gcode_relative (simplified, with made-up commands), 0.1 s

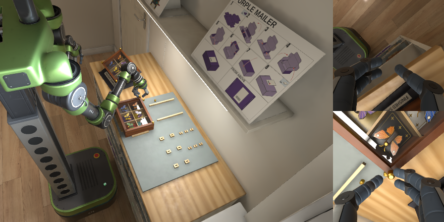R 515 98 902, 9 10 -99, -76 65 0, 18, tips 0 -18 145, 12 17 146, -12 17 147. L 199 539 907, 0 0 -100, 70 71 0, 22, tips 0 20 145, 12 -19 146, -12 -19 147. Base. Camera 108 -903 1982, 36 56 -75, 90 -42 11

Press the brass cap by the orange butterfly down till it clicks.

T1 G91 G1 X-3.5 Y2.7 Z2.8 A-1.1 B1.0 C0.0 S18.5
T2 G91 G1 X0.0 Y0.0 Z0.0 A0.0 B0.0 C0.0 S21.4
